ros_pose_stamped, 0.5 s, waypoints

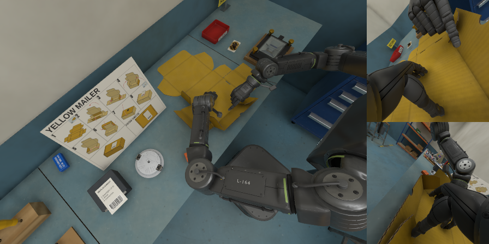R 410 -15 56, 1 23 -97, 10 97 23, 58, tips 13 -9 104, 13 87 104, 5 37 63, -8 34 55, -18 32 50. L 505 54 13, 2 -2 -100, -33 95 -3, 81, tips 13 9 102, 17 -89 104, 3 -90 105, -10 -90 102, -23 -88 86. Base. Camera 288 425 800, 29 -24 -93, -69 -72 -3
right_pose: {position: {x: 0.4096, y: -0.0150, z: 0.0564}, orientation: {x: 0.052, y: 0.992, z: 0.118, w: 0.001}}
right_gripper: {position: 0.0580}
right_thumb: {thumb_x: 0.0132, thumb_y: -0.0086, thumb_z: 0.1039}
right_index: {index_x: 0.0131, index_y: 0.0874, index_z: 0.1044}
right_middle: {middle_x: 0.0051, middle_y: 0.0366, middle_z: 0.0627}
right_ring: {ring_x: -0.0084, ring_y: 0.0337, ring_z: 0.0554}
right_little: {little_x: -0.0175, little_y: 0.0325, little_z: 0.0503}
left_pose: {position: {x: 0.5053, y: 0.0538, z: 0.0127}, orientation: {x: -0.165, y: 0.986, z: -0.012, w: 0.006}}
left_gripper: {position: 0.0806}
left_thumb: {thumb_x: 0.0132, thumb_y: 0.0095, thumb_z: 0.1023}
left_index: {index_x: 0.0174, index_y: -0.0889, index_z: 0.1037}
left_middle: {middle_x: 0.0032, middle_y: -0.0900, middle_z: 0.1048}
left_ring: {ring_x: -0.0103, ring_y: -0.0903, ring_z: 0.1019}
left_little: {little_x: -0.0233, little_y: -0.0880, little_z: 0.0856}
base: {forward: 0.0000, left: 0.0000, turn_left: 0.000}

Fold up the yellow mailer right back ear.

right_pose: {position: {x: 0.4406, y: -0.0461, z: 0.1326}, orientation: {x: 0.117, y: 0.984, z: 0.129, w: 0.026}}
right_gripper: {position: 0.0601}
right_thumb: {thumb_x: 0.0138, thumb_y: -0.0104, thumb_z: 0.1036}
right_index: {index_x: 0.0130, index_y: 0.0880, index_z: 0.1041}
right_middle: {middle_x: 0.0051, middle_y: 0.0363, middle_z: 0.0629}
right_little: {little_x: -0.0172, little_y: 0.0325, little_z: 0.0502}
left_pose: {position: {x: 0.5051, y: 0.0553, z: -0.0007}, orientation: {x: -0.166, y: 0.986, z: 0.001, w: -0.001}}
left_thumb: {thumb_x: 0.0124, thumb_y: 0.0067, thumb_z: 0.1027}
left_middle: {middle_x: 0.0012, middle_y: -0.0889, middle_z: 0.1078}
left_ring: {ring_x: -0.0103, ring_y: -0.0904, ring_z: 0.1018}
left_little: {little_x: -0.0232, little_y: -0.0882, little_z: 0.0857}
